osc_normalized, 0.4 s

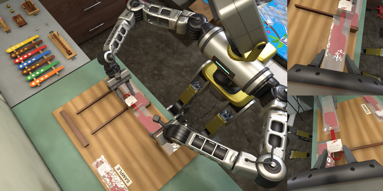R 439 -207 95, -4 71 -71, 100 5 0, 49. L 430 5 94, 3 -50 -87, -100 -5 0, 62. Base. Camera 713 214 1065, -31 -35 -88, -80 60 4

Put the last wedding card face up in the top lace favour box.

[0.000, 0.008, -0.026, 0.000, 0.000, 0.000, -0.07, 0.000, 0.000, 0.000, 0.000, 0.000, 0.000, -0.05, 0.000, 0.000, 0.000]
